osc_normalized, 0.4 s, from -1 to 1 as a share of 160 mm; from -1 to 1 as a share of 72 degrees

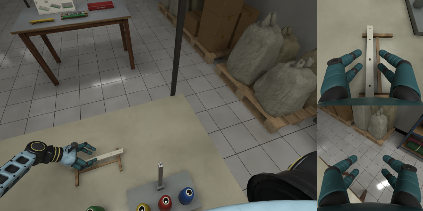R 181 -611 394, 46 -59 -66, -79 -61 0, 55, tips 19 -36 131, 19 36 131, -19 36 131, -19 -36 131. L 486 175 67, -2 -69 -73, -100 2 0, 37, tips 19 26 131, 19 -26 131, -19 -26 131, -19 26 131. Base. Camera 123 -27 783, 59 -22 -78, -35 -94 0

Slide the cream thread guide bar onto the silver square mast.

[0.000, 0.002, 0.001, 0.000, 0.000, 0.000, 0.00, 0.000, 0.000, 0.000, 0.000, 0.000, 0.000, 0.000, 0.000, 0.000, 0.000, 0.000, 0.000, 0.003, -0.039, -0.050, 0.005, 0.002, 0.003, 0.34, 0.000, 0.000, 0.000, 0.000, 0.000, 0.000, 0.000, 0.000, 0.000, 0.000, 0.000, 0.000, 0.000, 0.000, 0.000]
